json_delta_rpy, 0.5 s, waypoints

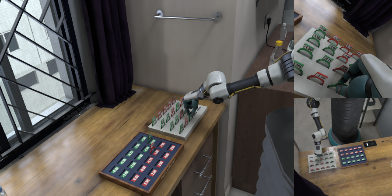R 342 -598 804, 6 -3 -100, 87 -49 6, 0, tips 15 40 125, 16 55 126, 6 44 74, -10 40 66, -22 39 60. Base. Camera 315 503 1531, 18 -85 -50, -98 -15 -9

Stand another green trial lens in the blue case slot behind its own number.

{"arm": {"position": {"x": 0.6, "y": 0.6, "z": 28.0}, "rotation": {"roll": 0.0, "pitch": 0.1, "yaw": 0.0}, "thumb": {"thumb_x": 0.0, "thumb_y": 9.0, "thumb_z": -3.1}, "index": {"index_x": 1.2, "index_y": -8.5, "index_z": -3.2}, "middle": {"middle_x": 0.0, "middle_y": 0.1, "middle_z": -5.4}, "ring": {"ring_x": 0.1, "ring_y": -0.1, "ring_z": -5.3}, "little": {"little_x": 0.6, "little_y": 0.1, "little_z": -4.3}}}
